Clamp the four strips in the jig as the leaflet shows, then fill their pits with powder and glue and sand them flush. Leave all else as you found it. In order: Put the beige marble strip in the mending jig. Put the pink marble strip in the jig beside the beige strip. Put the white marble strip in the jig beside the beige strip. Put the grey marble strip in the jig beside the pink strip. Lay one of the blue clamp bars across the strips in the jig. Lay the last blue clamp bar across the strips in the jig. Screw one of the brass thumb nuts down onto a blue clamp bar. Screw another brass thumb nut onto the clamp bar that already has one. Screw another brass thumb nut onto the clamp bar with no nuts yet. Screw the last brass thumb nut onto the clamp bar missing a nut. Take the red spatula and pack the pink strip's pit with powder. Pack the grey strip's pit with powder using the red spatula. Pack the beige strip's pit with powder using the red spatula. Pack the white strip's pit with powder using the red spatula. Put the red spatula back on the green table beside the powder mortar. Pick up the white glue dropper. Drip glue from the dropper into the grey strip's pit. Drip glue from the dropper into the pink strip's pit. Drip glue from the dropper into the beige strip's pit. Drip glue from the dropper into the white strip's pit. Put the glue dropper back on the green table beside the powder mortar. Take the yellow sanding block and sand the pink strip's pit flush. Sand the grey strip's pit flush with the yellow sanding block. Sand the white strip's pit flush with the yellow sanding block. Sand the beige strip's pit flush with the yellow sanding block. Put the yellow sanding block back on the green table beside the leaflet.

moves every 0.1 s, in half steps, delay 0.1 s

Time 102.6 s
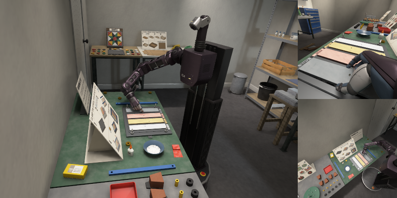C527 R501684560558581509520497402028t514513605i512569605m505538553r491536547l482535543e500629632

hold
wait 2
Rt501515497i502486498
Rt501500500i500499500
R504496497t500498500i500502500
Rt500496500i500504500
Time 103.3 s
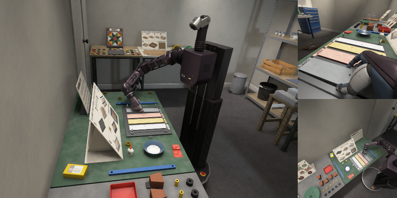C527 R501684560558581510520497402030t514511605i512570605m505538553r491536547l482535543e500629632

Rt500490500i500506500m500499502r500500501l500500501
Rt499493500i500502500m500499506r500498505l501498502
Rt499496500m500498506r500499504l500498504
R502498501t499500500m500500506r501498504l500499503
Rm500500504r500500504l500500502
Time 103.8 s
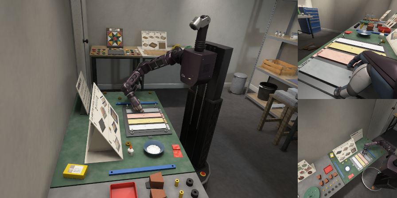C527 R502684560558581510520497402038t513504605i512574605m505536558r491534551l482533546e500629632

R503490499t500501500r500500504l501500501
R501478498l500500501
R501460498m500500501l500500501
R501444498l500500501
R502444501l500500501
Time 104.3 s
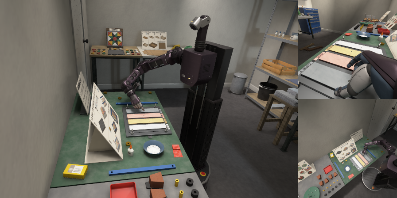C527 R502678560558581509520497402038t513505605i512573605m505536562r492534555l482533548e500627634

R503456499l500500501
R503472499l500500501
Rl501500501
hold
hold
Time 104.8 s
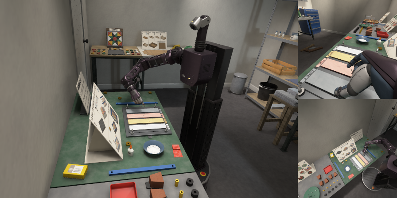C527 R502670560558581510520497402038t513505605i512573605m505536562r491534555l482533549e499623636

Rl500500501
hold
R501498498
R499498497
hold
R501500498
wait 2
Ri501501500m500500501
Rt500496500i502505500m499501510
Rt500491500i504510500m499512529
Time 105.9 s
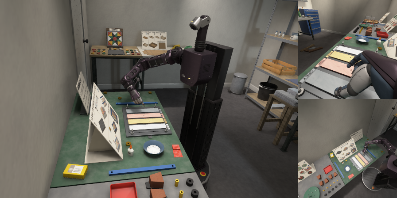C527 R501670560558581510520497402038t513505605i512573605m505536562r491534555l482533550e499623635

Rt500487499i505511500m499532539
Rt500488499i505510499m501549531
Ri504506499m501537515
Rm501523502
Rm500510499
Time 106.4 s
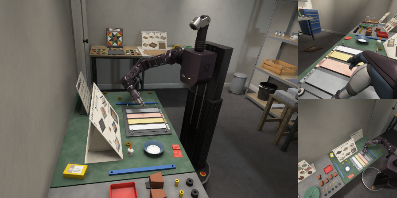C527 R501670560558581510520497402081t513491603i519588605m505580606r491534555l482533550e499623635

Rm500506499
R501498503499500502500t500506502i500497501m500500499
R497498514498500508500t500513503i500496501m500494500l500500499
R493496530498500517500t500512501i500492500m500492500l501500500
R488494548497502528500t500511500i500490500m500487501
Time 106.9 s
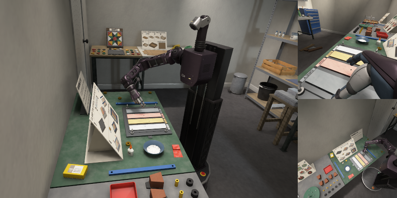C527 R501670562555583509520497402074t513497605i520584606m505585605r491534555l482533550e500621639

R486494560496502534500t500507499m500488500
R483496566495502536500t500509499i500491499m500488500
R483504566495502536500t500505500i500490500m500489500
R482512568495502538500t500505500i500491500m500495500
R482518568495502538500t500504500m500496500
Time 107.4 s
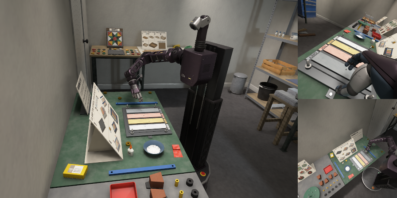C527 R495670578528596504519499402045t513510605i520568606m505567606r491534555l483533550e507609655

R482518563495502536500t500504500i500499500
R484518555496502529500t500501500i500499500
R490514540497502523500t500505499i500496499m500496499
R493508526499502515500t500501500i500499500m501500500
Rm500501500
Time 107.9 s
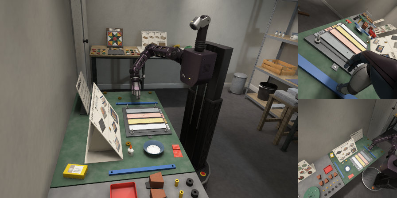C527 R491674591503600500517500402038t513514604i520564605m505564605r492534555l483533550e513599662

hold
hold
R501500498
R501502498
R504516497
R504536497
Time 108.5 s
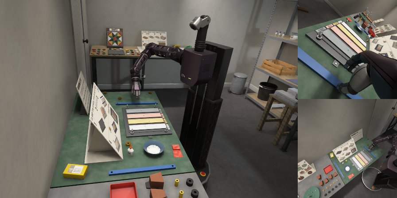C527 R490675592500600500517500401038t513514605i520564606m505565605r491534555l483533550e513597663

R501552498
R499556497
R501548498
R501532498
R503516499
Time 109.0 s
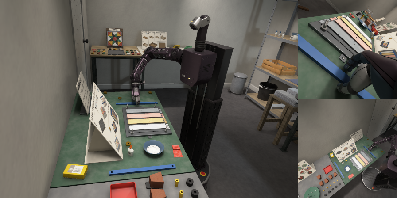C527 R490687592500600500517500401038t513514605i520564606m505565605r491534555l483533550e512605661

R503506499
hold
Rt500504500i500496500m500496500
Rt500505500i500495500m500495500
Ri500494500m500495500
Rt500505500i500494500m500495500
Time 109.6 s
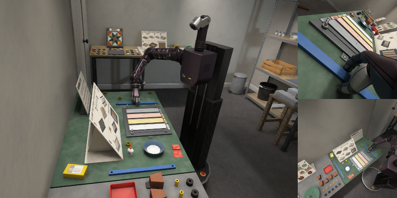C527 R490688592500600500517500401034t513516605i520562606m505562605r491534555l483533550e512606660

Rt500505500i500494500m500495500
Rt500505500i500494500m500495500
Rt500506500i500493500m500495500
Rt500506500i500493500m500495500
Rt500506500i500498500m500495500
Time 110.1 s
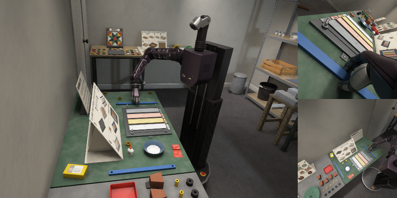C527 R490688592500600500517500401020t513522605i520554606m505554606r491534555l483533550e512606660

Rt500507498i499496498m500498499
Rt501514496i499493497m500495497r500500498l500500498
Rt502520493i498489496m500492496
Rr500500498l500500498
Ri498489497m500491497r500500498l500500498
